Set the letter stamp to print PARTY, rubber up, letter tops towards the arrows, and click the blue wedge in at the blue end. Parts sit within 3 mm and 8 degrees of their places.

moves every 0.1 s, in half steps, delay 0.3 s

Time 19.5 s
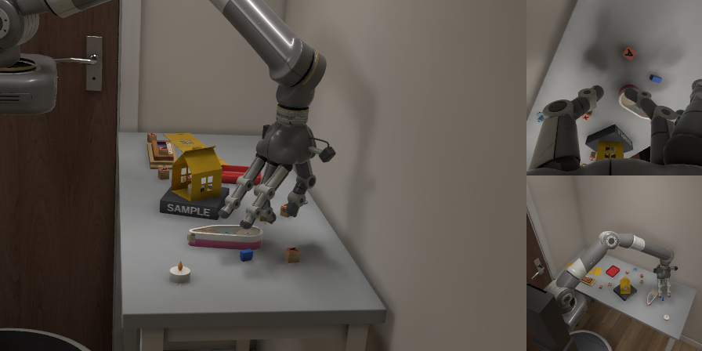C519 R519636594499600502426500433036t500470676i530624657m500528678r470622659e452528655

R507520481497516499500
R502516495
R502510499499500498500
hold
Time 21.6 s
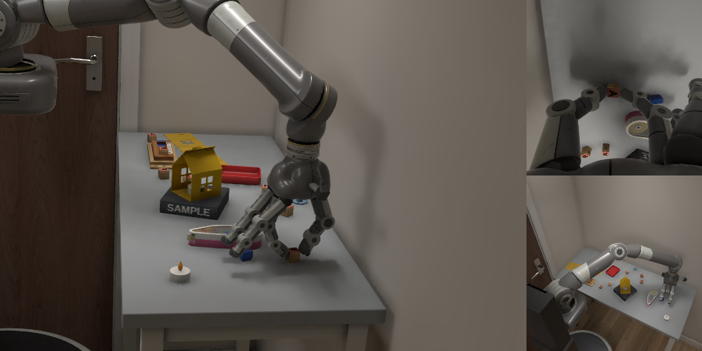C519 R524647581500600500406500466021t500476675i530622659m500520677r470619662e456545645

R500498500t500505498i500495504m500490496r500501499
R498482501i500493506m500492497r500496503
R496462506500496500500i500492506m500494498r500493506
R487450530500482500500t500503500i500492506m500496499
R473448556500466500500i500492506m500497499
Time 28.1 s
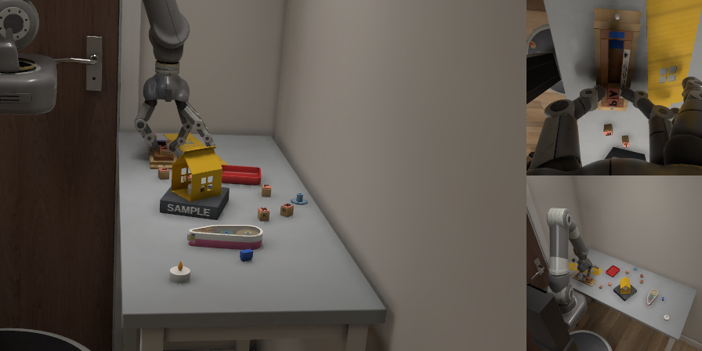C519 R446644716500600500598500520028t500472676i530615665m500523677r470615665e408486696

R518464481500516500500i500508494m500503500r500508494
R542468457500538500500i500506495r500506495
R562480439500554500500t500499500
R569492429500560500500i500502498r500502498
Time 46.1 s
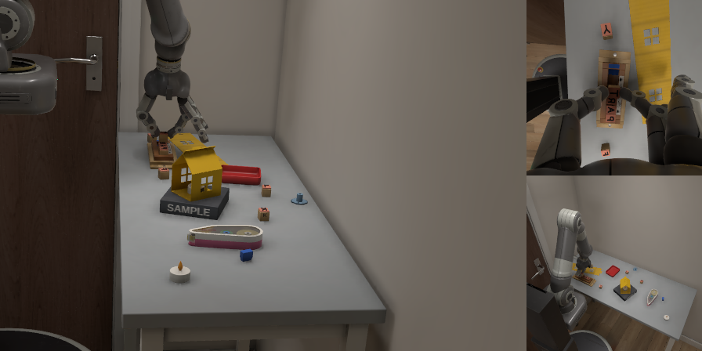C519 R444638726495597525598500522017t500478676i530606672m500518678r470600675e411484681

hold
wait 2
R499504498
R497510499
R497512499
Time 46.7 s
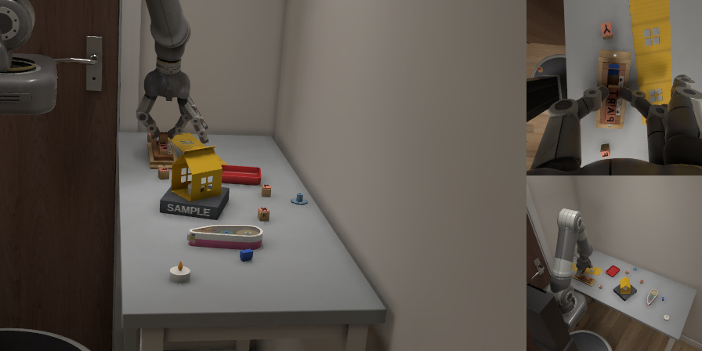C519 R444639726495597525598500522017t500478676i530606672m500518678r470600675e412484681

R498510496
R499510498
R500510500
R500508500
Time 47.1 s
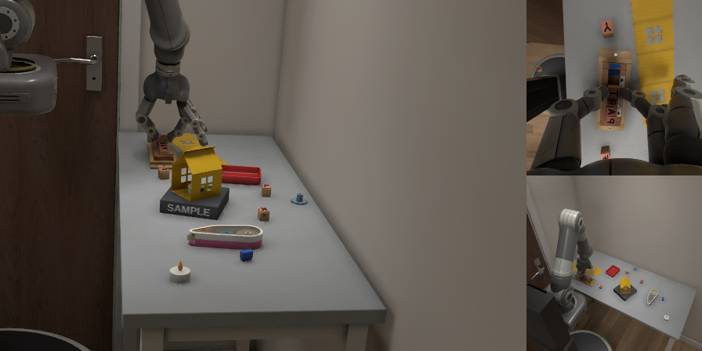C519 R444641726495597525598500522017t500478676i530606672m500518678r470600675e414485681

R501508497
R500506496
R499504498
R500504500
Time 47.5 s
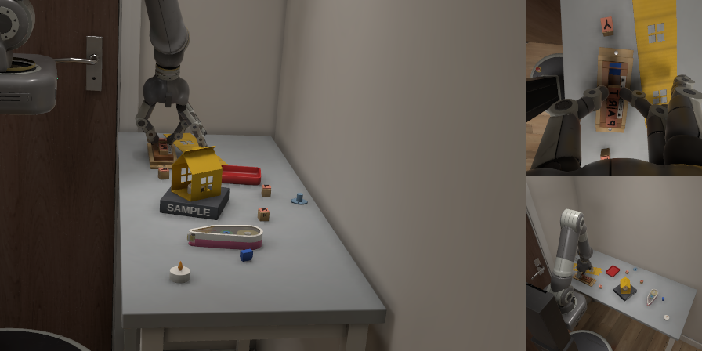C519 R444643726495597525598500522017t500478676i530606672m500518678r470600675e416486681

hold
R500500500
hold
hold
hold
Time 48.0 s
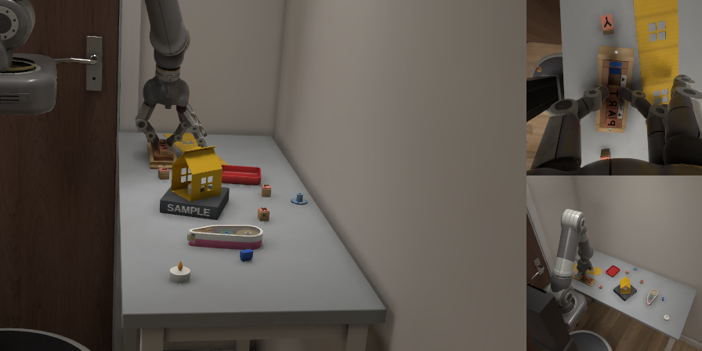C519 R444643725494597525598500522017t500478676i530606672m500518678r470600675e417487681

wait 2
Rt500508498i500502499r500499500
Rt500503499i500501499m500494498
Rt500499500i500499500m500501500r500501500
Rt500498500i500499500m500502500r500501500
Rt500497500i500499501m500503500
Rt500496500i500501500m500503500
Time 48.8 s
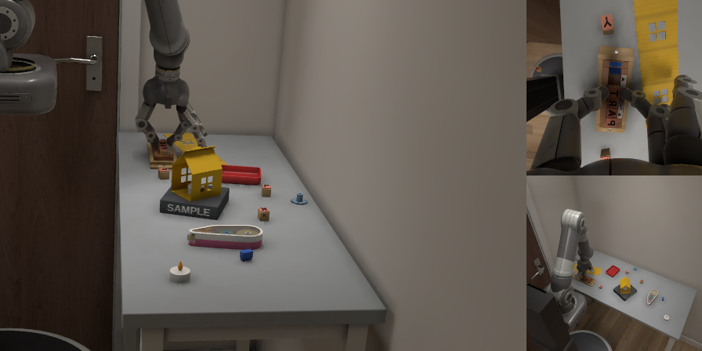C519 R444643725495597525598500522018t500478676i530606672m500519678r470599675e416487681

Rm500503500
Rt500498500
hold
R498488501500502500500t500496500i500509494m500505500r500512492
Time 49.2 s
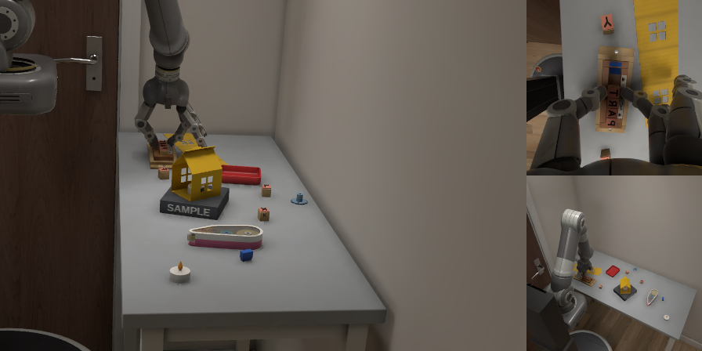C519 R444643725495597525598500522024t500475676i530606672m500522678r470600675e416487681

R499472503500506500500i500507495r500517488
R495470513496520502500i500513490r500518488
R489476525494536501500i500509493m500502500r500514489
R485484535491546500500r500509493e451484546
R485492535489550500500e458492548
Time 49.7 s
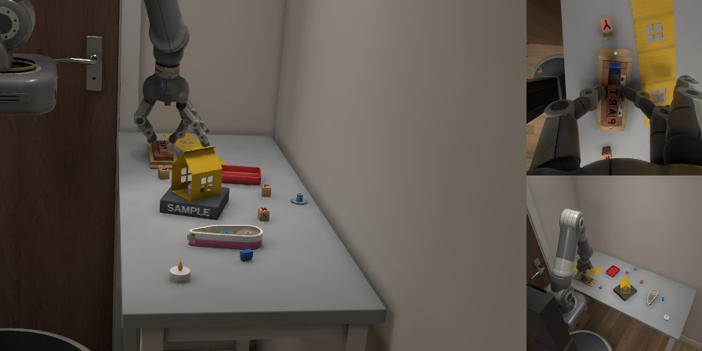C519 R444640726495597525598500520032t500471676i530610669m500526678r470609669e413485681

R487496534489548500500i500505496r500505496e465496549
R487498534492548501500i500505496e468500550
R485500535492550501500i500505496e468502550
R485500535491552504500i500505495r500502498e468506550
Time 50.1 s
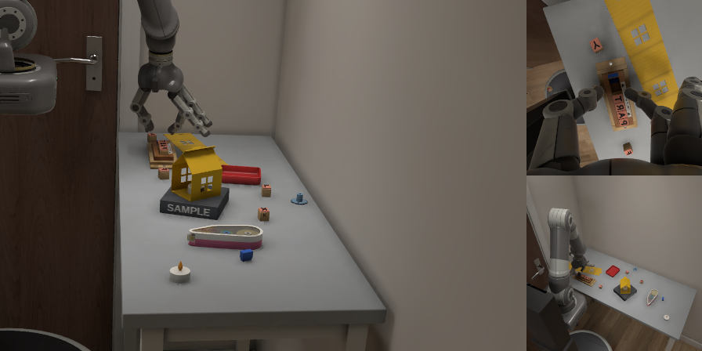C519 R441637732502598520599501487035t500470676i530616664m500528678r470622660e403482690

R487498539491556504500i500504496e465510553
R486498542492558506500i500504496
R484498542493560508500
R484500542493560508500
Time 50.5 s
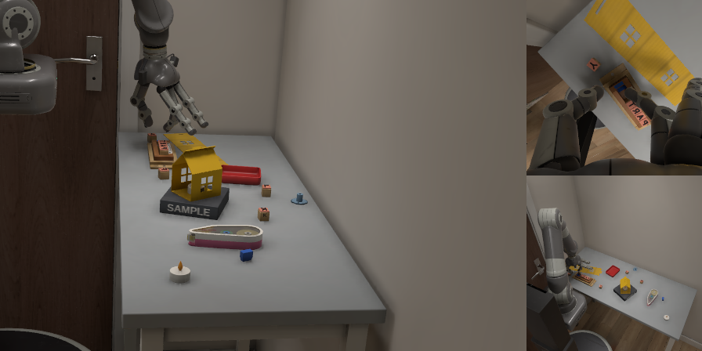C519 R438636740506599511587501450036t500470676i530621660m500528678r470623659e396482701

R486506537493552508500
R489514529494544507500
R496518520498530505500
R498518510501512502500
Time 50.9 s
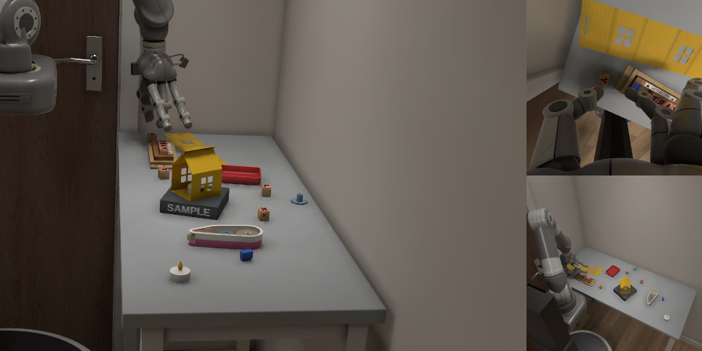C519 R435636749503600503555501417036t500470676i530621661m500528678r470623659e389485712

R499514503
R499508498500500500500
R499504498
R500502500
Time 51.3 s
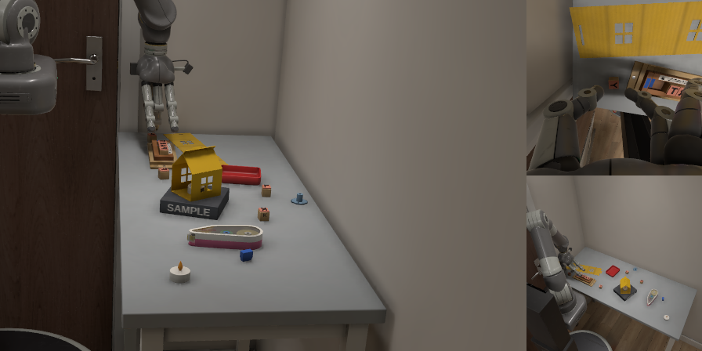C519 R433640753500600500534500406036t500470676i530621660m500528678r470623659e389489719

hold
hold
hold
R500510500t500501500i500504496m500499500r500502498
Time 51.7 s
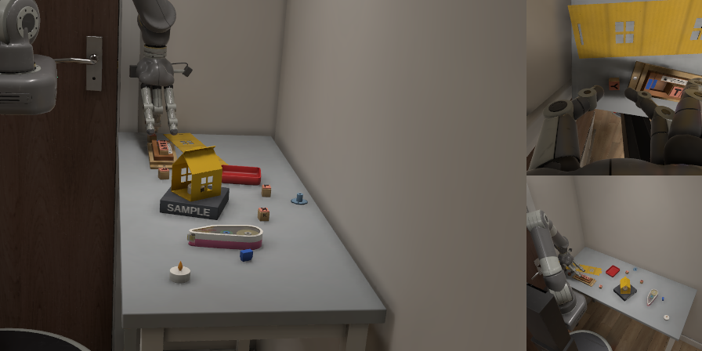C519 R433641753500600500534500406036t500470676i530621660m500528678r470623659e389490720

R500518500500498500500t500503499i500502498m500496499r500500499
R502524499t500503500i500504496m500496500r500502498
R500524500i500504497m500497499r500502498
R499520498t500502500i500502498m500497500r500501499
R500514500t500501500i500504496m500499500r500504496
Rt500502500i500500499m500497500r500502498
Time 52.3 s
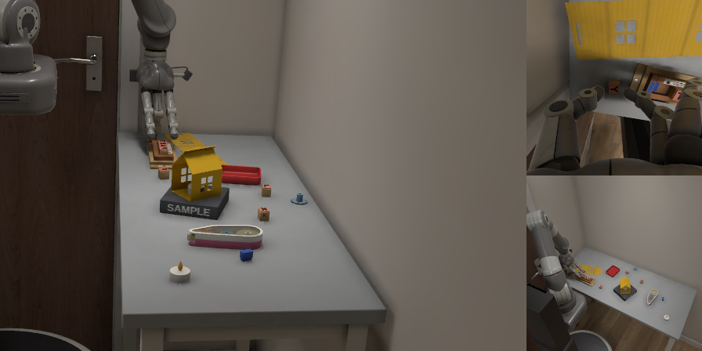C519 R433644753500600500535500406031t500471676i530620661m500526678r470620661e391492722

Ri500502498m500499500r500505495
Rt500502499i500497502m500497499r500503497
Rt500504500i500502498m500496500r500506495
Rt500504500
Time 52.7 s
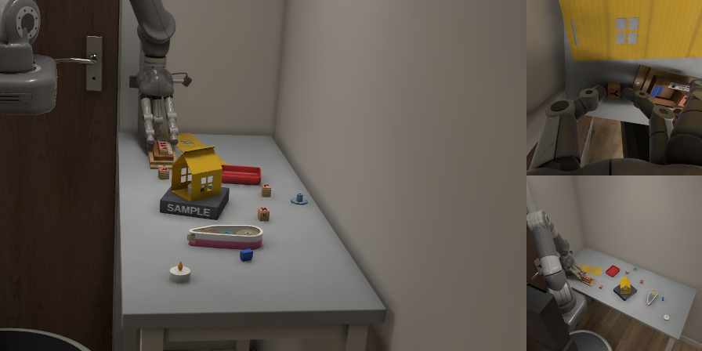C519 R433648753500600500535500406027t500473676i530623659m500523678r470619662e393494724

Rm500497501
Rt500499500m500501500
Rt500501500i500499501m500497499r500499500
Ri500498502r500497503
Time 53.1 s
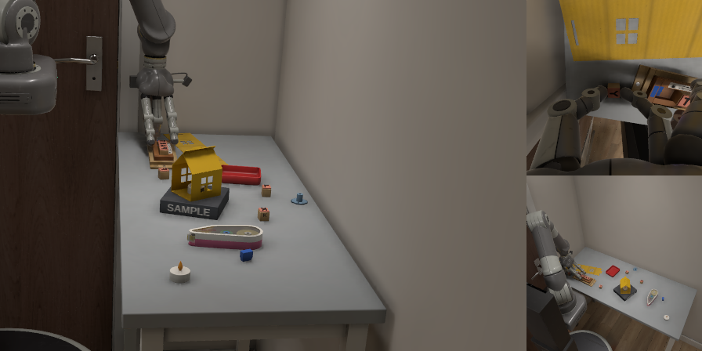C519 R433648753500600500535500406020t500476676i530623657m500520678r470623659e393494724

Rt500503499i500497503m500496499r500496503
Ri500496504r500493506
Ri500495504r500494504
Ri500494505r500495504
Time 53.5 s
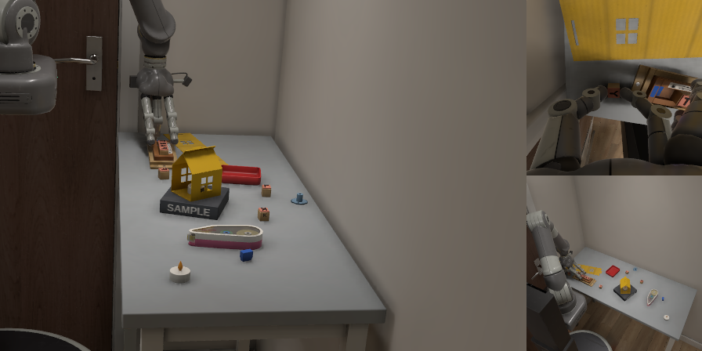C519 R433648753500600500535500406020t500476676i530623658m500519678r470622659e393493724

R500498500t500503499i500494505m500495498r500497502
R500484500t500506498i500493505m500491497r500495504
R501466497500496500500t500508498i500492505m500488496r500492505
R503452488500478500500i500492505m500488496r500492505
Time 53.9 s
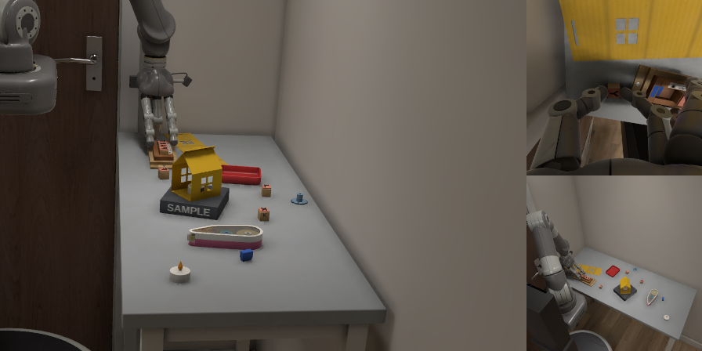C519 R433648753500600500535500406019t500477675i530617663m500519678r470615664e393494724

R508448479500460500500i500492505r500492505
R513464470500446500500i500492505r500492505
R517482464500436500500i500492505r500492505
R518492461498434501500i500492504r500494503
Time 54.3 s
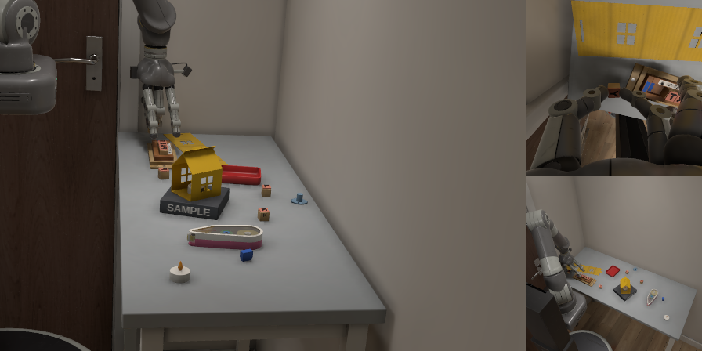C519 R434640752500600500546500411017t500478675i530608669m500518677r470607670e390489719

R518494463498434501500
R517496464500434500500
R516496462500434500500i500497501r500497501
R515494465498436501500
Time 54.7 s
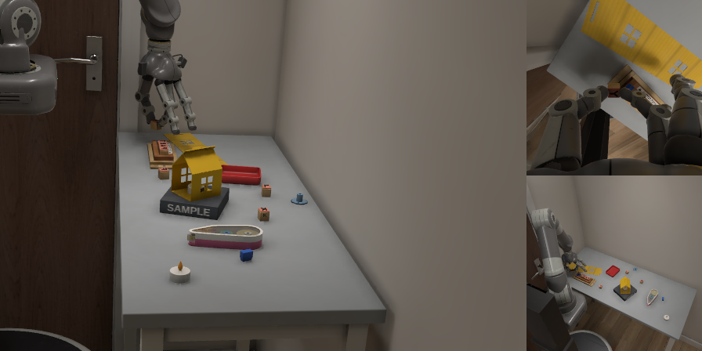C519 R438635744500600500582500443017t500478676i530599675m500518677r470599675e393485710

R514496467499442503500
R512506473501452502500
R510514478500462500500
R503518488500478500500
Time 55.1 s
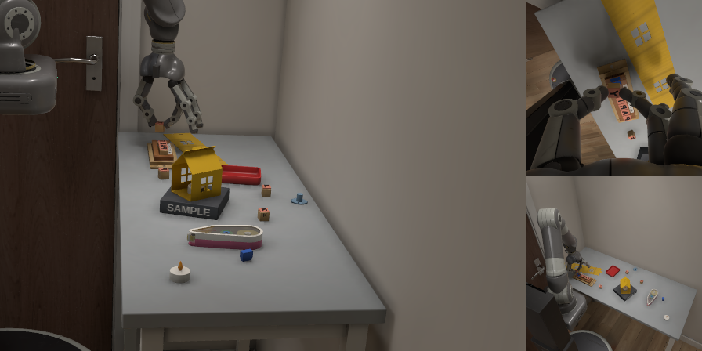C519 R441634736500600500600500490017t500478676i530595676m500518677r470596676e398483702

R500518496500492500500
R502512499
R502506499
hold
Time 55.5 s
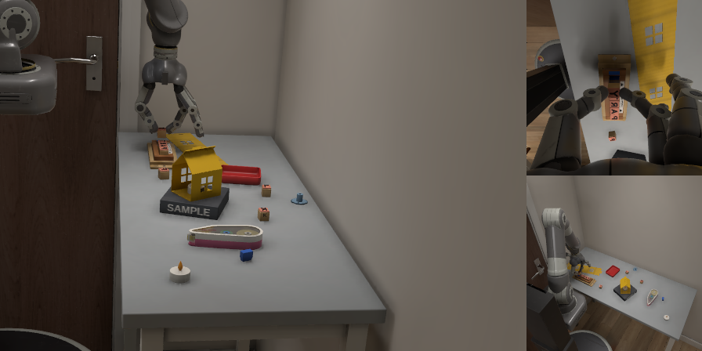C519 R442638732499600500599501514017t500478676i530595676m500518677r470595676e402484699

hold
R500500500
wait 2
R500502500
R501506497
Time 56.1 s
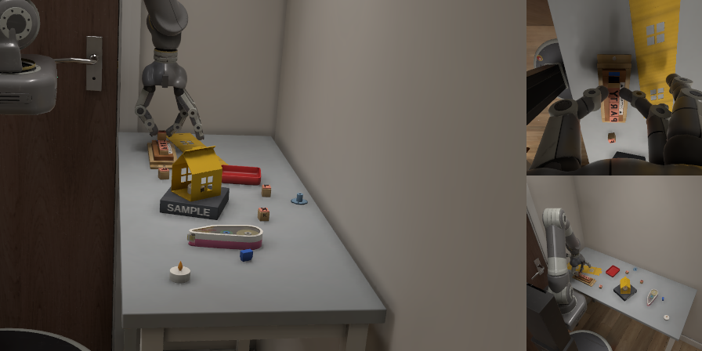C519 R443639732500600500599500514017t500478676i530595676m500518677r470595676e403485700

R501508497
R501508497500502500500
R501508497
R499510498
R499510498
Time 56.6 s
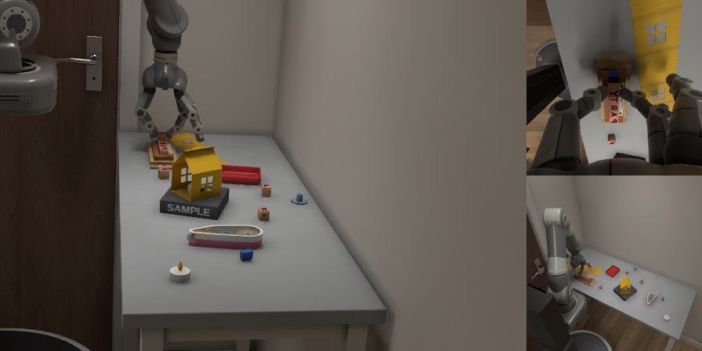C519 R443640732499600500599501514017t500478676i530595676m500518677r470595676e404485701

R499510498
R501508497
R501506497
R500504500
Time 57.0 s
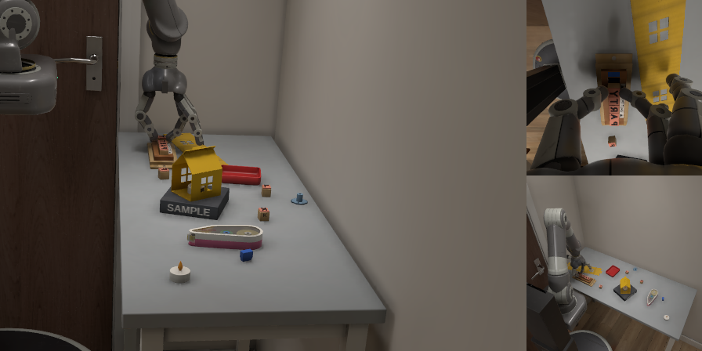C519 R443642731500600500599500514017t500478676i530595676m500518677r470595676e406486702

hold
hold
hold
Rt500504499m500494498
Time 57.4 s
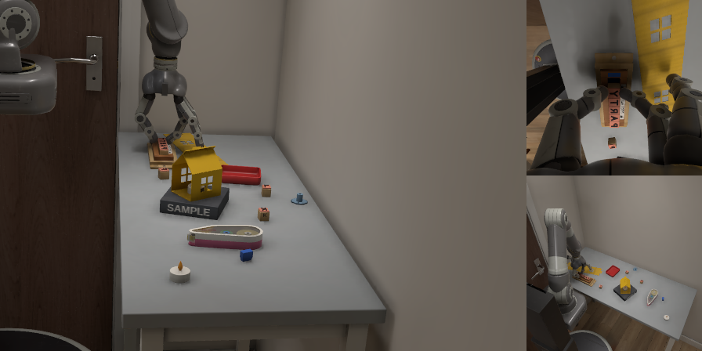C519 R443644731499600500599501514017t500478676i530595676m500518677r470595676e407487702

Rt500501500m500499500
Rt500498500m500502500
Rt500497500m500503500
Rt500496500m500504500
Rm500504500
hold
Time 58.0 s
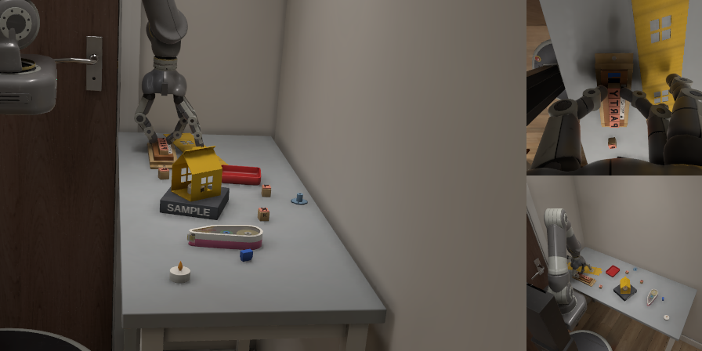C519 R443644731500600500599500514020t500476676i530595676m500520678r470595676e406487702

Rm500503500
Rm500503500
hold
R501490497t500497500i500514493m500506501r500513493
R502474495i500520489m500506501r500517491
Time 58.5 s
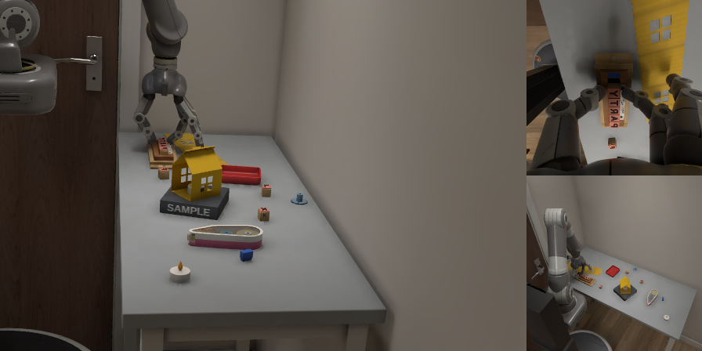C519 R443644731500600500599500514027t500473676i530595676m500524677r470595676e407487702

R510458474500498500500t500497500i500520488m500503501r500517490
R524452436497494499500i500516489r500516489
R537454407498490501500i500511491r500513490
R543462395498488501500t500499500i500508494r500510492
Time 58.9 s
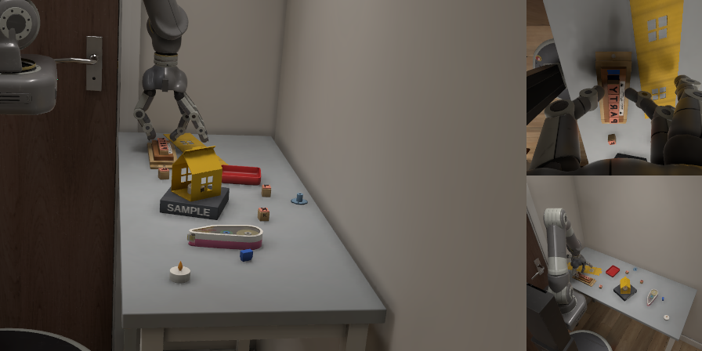C519 R443640730500600500599500514035t500471676i530609669m500529678r470608669e405486701

R545466390498488501500
R543466391496490502500
R545466390496490500500i500501499r500501499
R545468390497488499500
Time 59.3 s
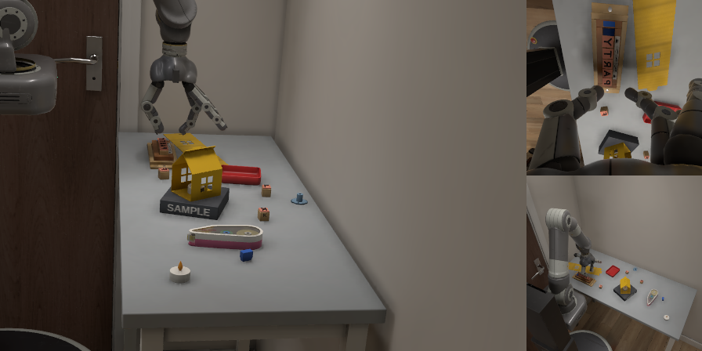C519 R452630709500600499598500522036t500470676i530623658m500529678r470623658e401480687

R545468390497488499500
R546466389497488499500
R545466390496490500500
R545468390496490500500
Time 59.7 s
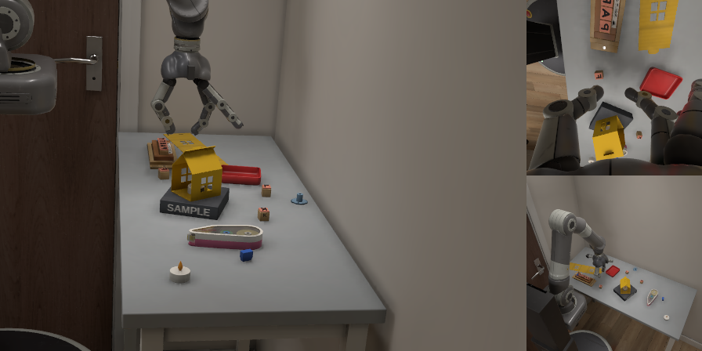C519 R461623685501600498595500530036t500469676i530624657m500529678r470624657e399477676

R545472390497488499500
R546474387497488499500
R546486387497490499500
R546504387497492499500
